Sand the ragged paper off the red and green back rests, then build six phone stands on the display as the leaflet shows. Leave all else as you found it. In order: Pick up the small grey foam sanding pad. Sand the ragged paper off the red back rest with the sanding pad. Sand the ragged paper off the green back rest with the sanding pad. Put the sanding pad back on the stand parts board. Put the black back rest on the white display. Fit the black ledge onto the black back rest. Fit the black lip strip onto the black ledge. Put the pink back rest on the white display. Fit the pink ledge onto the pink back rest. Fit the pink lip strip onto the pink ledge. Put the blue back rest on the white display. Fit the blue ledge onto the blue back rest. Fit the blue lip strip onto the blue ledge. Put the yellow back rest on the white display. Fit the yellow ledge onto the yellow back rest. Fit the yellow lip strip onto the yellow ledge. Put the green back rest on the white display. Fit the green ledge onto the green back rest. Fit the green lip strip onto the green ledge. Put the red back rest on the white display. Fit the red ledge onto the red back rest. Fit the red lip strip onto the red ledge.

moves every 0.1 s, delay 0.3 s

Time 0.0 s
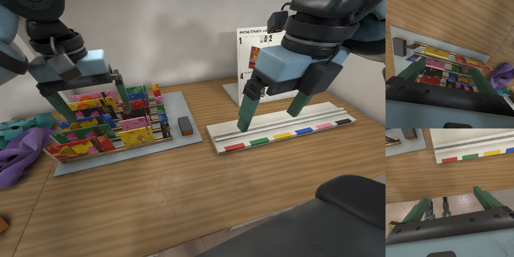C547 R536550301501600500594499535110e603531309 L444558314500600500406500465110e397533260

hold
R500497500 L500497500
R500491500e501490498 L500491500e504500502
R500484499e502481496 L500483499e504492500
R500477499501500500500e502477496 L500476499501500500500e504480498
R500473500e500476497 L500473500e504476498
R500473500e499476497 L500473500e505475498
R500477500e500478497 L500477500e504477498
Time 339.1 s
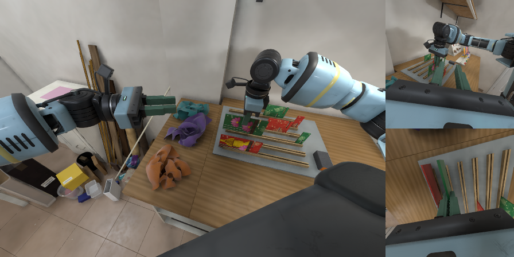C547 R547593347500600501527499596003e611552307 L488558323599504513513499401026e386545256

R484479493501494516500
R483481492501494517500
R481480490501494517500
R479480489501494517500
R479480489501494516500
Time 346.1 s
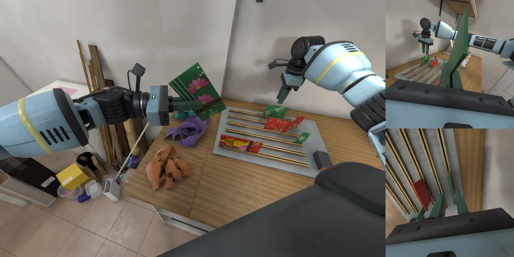C547 R597601385500600499527501596026e606553310 L504559326599505512512499401003e396545264

hold
R500507501501500500500
R501515501
R501519500
R500518500
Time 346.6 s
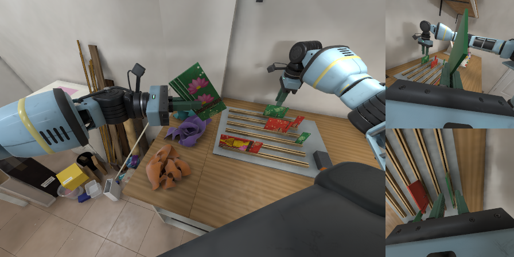C547 R597603385500600500527500596026e607554309 L504559326599505512512499401003e396545264

R499517500
R499514500
R500508500
hold
hold
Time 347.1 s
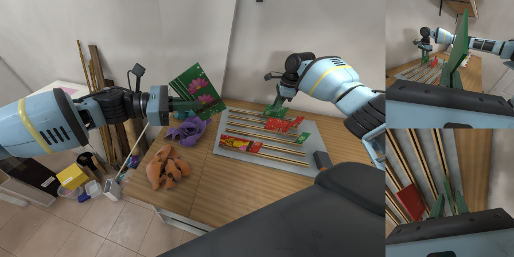C547 R597613385500600501527499596026e606558309 L504559326599505512512499401003e396545264

R500500500500500499474
hold
hold
hold
hold
hold
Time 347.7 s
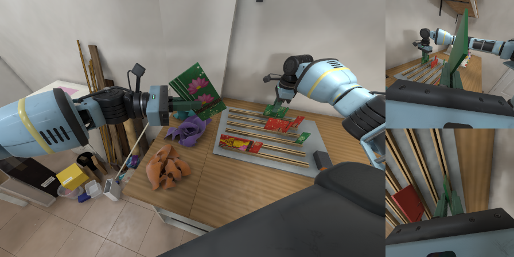C547 R597613385501600501527499596004e606558309 L504559326599505512512499401003e396545264

R501490501
R501478501e503488500
R500467501
R500459500
R497453498
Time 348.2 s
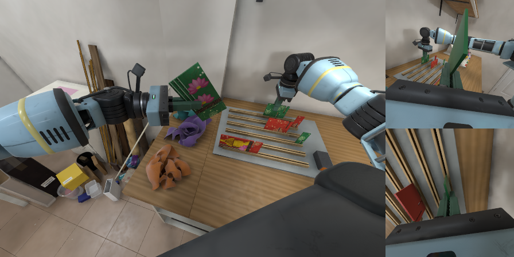C547 R598609385501600500527500596003e606556309 L504559326599505512512499401003e396545264

R495452496
R490459491498503502500
R486469487496506505500
R484478485493509507500
R483484485492512509500
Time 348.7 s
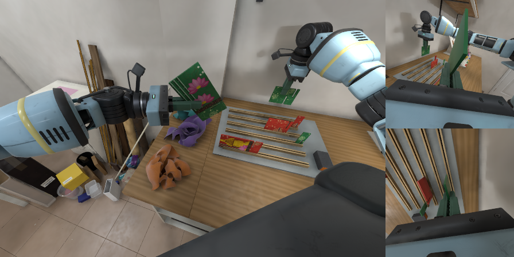C547 R595585383499600500529500596003e607547310 L504559326599505512512499401003e396545264

R480486483492513510500e503495499
R477485479491513510500e508491495
R476484478491512510500e510492492
R475484478492513510500e510496494
R475484479492513510500e510499493
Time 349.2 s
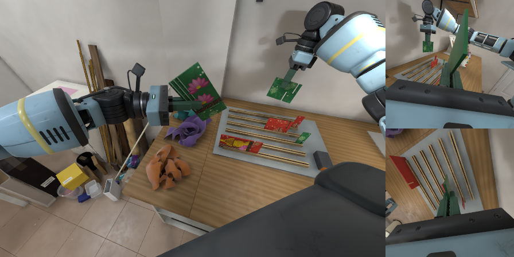C547 R585575374482598488547519586003e609544309 L504559326599505512512499401003e396545264

R475484479491513510500
R475484479491513510500
R475484479492513510500
R475483479492513510500
R475483479491513511500
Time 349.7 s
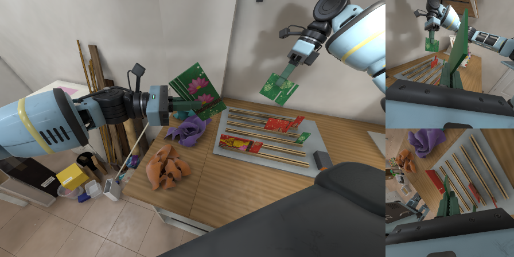C547 R571566362461590480561542567003e614544305 L504559326599505512512499401003e396545264

R475483480491513511500
R475483480492513510500
R475483481492513510500
R475483481492513511500
R476483481492513511500
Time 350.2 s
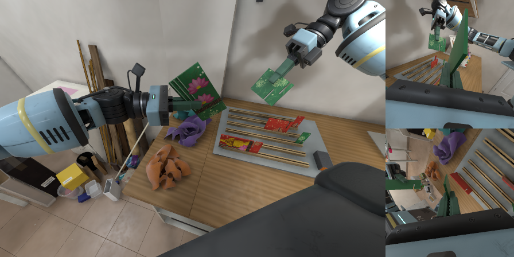C547 R557556350440577480565562543003e621545299 L504559326599505512512499401003e396545264

R477483481491513510500
R479485484491512510500
R481489488492512510500
R480494489495509507500
R478499489498505504500
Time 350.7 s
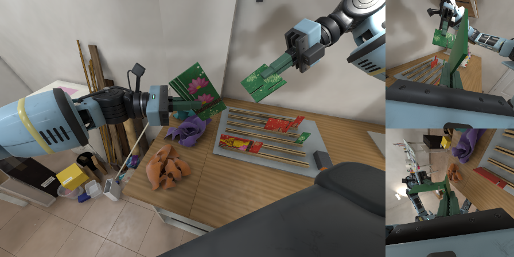C547 R544548340423562485559579516003e627545292 L504559326599505512512499401003e396545264

R477505492
R480508495
R488506498
hold
hold
